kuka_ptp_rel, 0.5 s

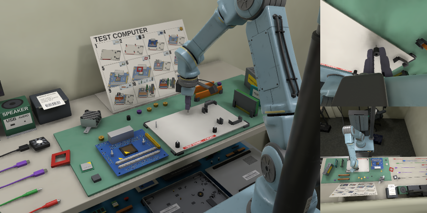R joints 23 30 21 110 -29 49 -48, 528 -54 49, 0 0 -100, 69 -73 0, 12. Torso joints 464. Base. Camera -257 564 625, 73 -46 -50, -55 -84 -2

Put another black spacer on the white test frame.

PTP_REL {A1 -0.42, A2 1.08, A3 -0.53, A4 0.55, A5 -0.13, A6 -1.88, A7 1.10}
GRIP(2.8)
